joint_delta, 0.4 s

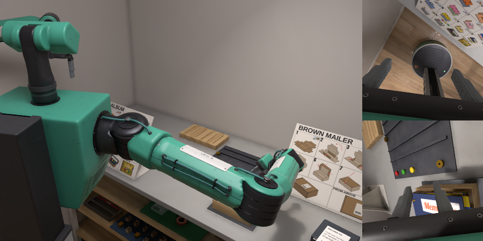R joints 107 115 -121 97 -55 55 -1, 381 -639 132, 53 45 -72, -33 -67 -66, 38. L joints 134 48 -104 114 -56 97 -116, 454 211 470, 0 0 -100, 0 -100 0, 110. Torso joints 673. Base. Camera -703 -574 893, 87 20 -44, 22 -98 0

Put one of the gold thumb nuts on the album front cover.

R421388527503351492603500 L500500500500501500500500 B500500500
